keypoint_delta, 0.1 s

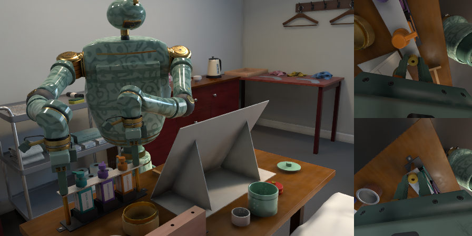R -338 409 787, -2 100 0, -40 -1 92, 23. L -156 408 968, 1 100 1, -16 0 99, 23. Base. Camera 534, -1 27 96, 100 4 0

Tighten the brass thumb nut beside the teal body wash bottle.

R500501500479499503520500499 L501501500502501497501501506 B500500500
